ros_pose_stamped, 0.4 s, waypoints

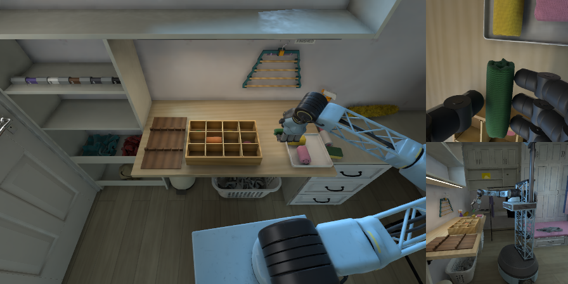R 598 -247 173, 42 -9 -90, -89 12 -43, 32, tips 0 -27 174, 30 28 177, 0 28 177, -30 28 177. Base. Camera 15 192 882, 62 -9 -78, -14 -99 0
pose: {position: {x: 0.5978, y: -0.2471, z: 0.1732}, orientation: {x: -0.638, y: 0.738, z: -0.178, w: 0.132}}
gripper: {position: 0.0317}
thumb: {thumb_x: 0.0000, thumb_y: -0.0272, thumb_z: 0.1739}
index: {index_x: 0.0303, index_y: 0.0277, index_z: 0.1771}
middle: {middle_x: 0.0000, middle_y: 0.0278, middle_z: 0.1769}
ring: {ring_x: -0.0303, ring_y: 0.0279, ring_z: 0.1769}
base: {forward: 0.0000, left: 0.0000, turn_left: 0.000}

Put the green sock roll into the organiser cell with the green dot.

pose: {position: {x: 0.6380, y: -0.1519, z: 0.1737}, orientation: {x: -0.637, y: 0.736, z: -0.181, w: 0.139}}
gripper: {position: 0.0178}
thumb: {thumb_x: 0.0000, thumb_y: -0.0025, thumb_z: 0.1641}
index: {index_x: 0.0303, index_y: 0.0127, index_z: 0.1731}
middle: {middle_x: 0.0000, middle_y: 0.0128, middle_z: 0.1729}
ring: {ring_x: -0.0303, ring_y: 0.0132, ring_z: 0.1724}
base: {forward: 0.0003, left: 0.0000, turn_left: 0.001}
